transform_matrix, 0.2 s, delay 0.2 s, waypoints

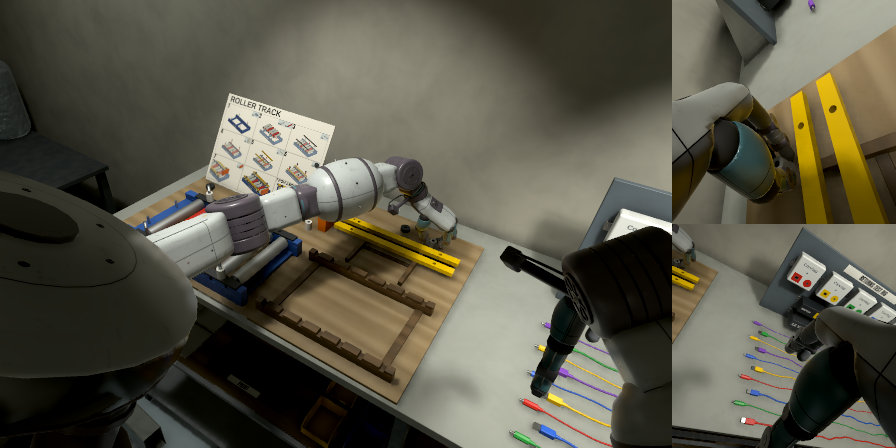R 635 -256 320, 0 0 -100, 100 0 0, 119, tips 21 -14 152, 30 130 154, 6 130 155. L 1036 186 36, 21 12 -97, -48 88 0, 8, tips 21 -44 152, 30 -72 154, 5 -73 154. Base. Camera 128 -288 795, 59 55 -59, 72 -70 6
right matrix: 0.000 1.000 0.000 0.635 1.000 0.000 0.000 -0.256 0.000 0.000 -1.000 0.320; gripper: 0.119; thumb: 0.021 -0.014 0.152; index: 0.030 0.130 0.154; middle: 0.006 0.130 0.155
left matrix: -0.849 -0.484 0.211 1.036 -0.469 0.875 0.120 0.186 -0.242 0.003 -0.970 0.036; gripper: 0.008; thumb: 0.021 -0.044 0.152; index: 0.030 -0.072 0.154; middle: 0.005 -0.073 0.154
base: 0.000 0.000 0.000

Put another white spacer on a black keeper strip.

left matrix: -0.782 -0.591 0.197 1.014 -0.574 0.807 0.139 0.207 -0.241 -0.004 -0.971 0.076; gripper: 0.000; thumb: 0.023 -0.059 0.147; index: 0.029 -0.062 0.151; middle: 0.006 -0.068 0.152
